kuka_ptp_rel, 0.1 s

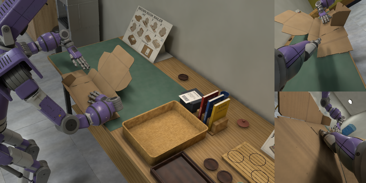R joints 52 22 -18 71 85 -84 -99, 493 -105 760, 13 38 -91, -19 91 36, 29, tips 56 104 74, 27 142 98, 4 153 101, -17 145 97. L joints 59 38 -13 72 77 -88 -70, 527 298 821, -1 -3 -100, -32 95 -2, 30, tips 55 -104 74, 27 -144 97, 4 -154 101, -17 -142 101. Torso joints 421. Base. Camera -107 -1296 1894, 47 64 -60, 82 -57 4

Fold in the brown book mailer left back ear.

R: GRIP(27.7)
R: SET_index({index_x 0.1, index_y 1.5, index_z -0.7})
L: PTP_REL {A1 3.97, A2 -1.93, A3 -1.06, A4 -7.49, A5 -0.53, A6 0.50, A7 -4.18}
